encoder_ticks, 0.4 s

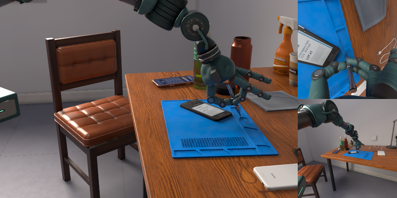R joints -38 62 59 3 30 11, 715 521 51, 41 26 -87, 80 35 48, 0, tips 0 -10 127, 35 104 128, 12 6 130, -12 6 130, -35 90 140. Camera 1051 -299 404, -57 73 -37, 79 61 -1
1618,2752,2716,2081,2391,2175,0,0,-10,127,35,104,128,12,6,130,-12,6,130,-35,90,140

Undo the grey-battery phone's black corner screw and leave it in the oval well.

1615,2739,2745,2082,2376,2178,0,0,-7,126,35,104,128,12,3,128,-12,3,128,-35,91,138
